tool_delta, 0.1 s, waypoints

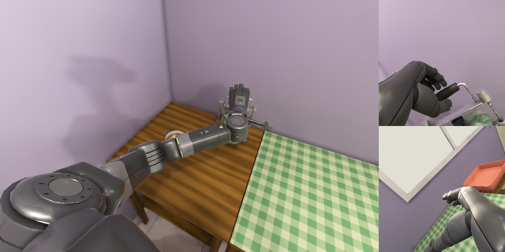R 535 217 -93, 2 26 97, 100 -5 -1, 96, tips 15 -12 123, 21 106 124, 4 106 125, -13 107 122, -28 104 102. L 220 409 627, 19 55 82, -12 84 -53, 28, tips 15 -25 125, 22 -68 126, 4 -69 126, -12 -69 122, -28 -71 109. Base. Head 38 42. Camera 1440, -1 67 74, 100 1 0

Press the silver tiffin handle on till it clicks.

R500500501500500500500 L500500500500500500491t500495500i499507499m500505500r500505500l500505500 B500500500 E499499
